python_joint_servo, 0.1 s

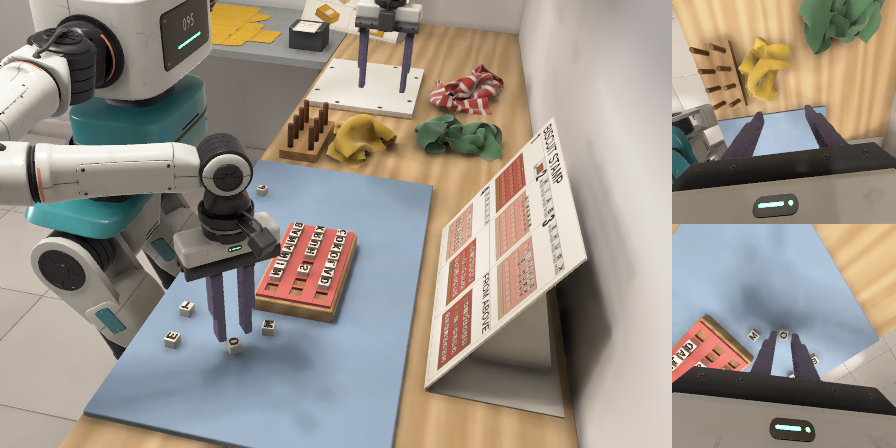R joints 78 86 -82 115 -93 87 78, 365 -422 59, 0 0 -100, -76 -65 0, 27. L joints 125 40 -117 93 -65 86 135, 482 227 204, 0 0 -100, 100 -2 0, 77. Torso joints 297. Base. Camera 602 -1035 664, -13 83 -55, 98 19 5
right.servo_j([1.359, 1.497, -1.425, 2.002, -1.616, 1.514, 1.364])
right.gripper.move(0.027)
left.servo_j([2.173, 0.705, -2.037, 1.627, -1.129, 1.504, 2.354])
left.gripper.move(0.077)
torso.move(0.297)
base.move(0.000, 0.000, 0.000)

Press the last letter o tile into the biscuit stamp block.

right.servo_j([1.352, 1.494, -1.429, 2.001, -1.621, 1.505, 1.363])
